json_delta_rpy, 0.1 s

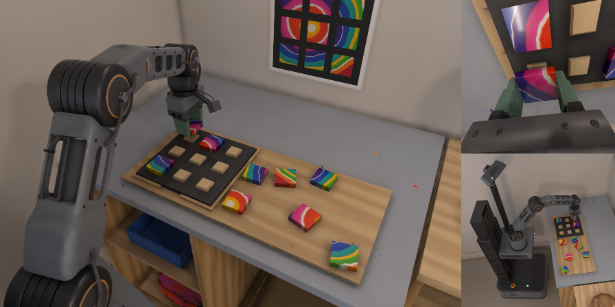R 551 214 72, 0 -1 -100, -99 -17 0, 49. Base. Camera 23 -393 636, 57 51 -65, 63 -77 -5

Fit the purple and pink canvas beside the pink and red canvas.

{"arm": {"position": {"x": 0.6, "y": 0.2, "z": -0.1}, "grip": 0.44}}
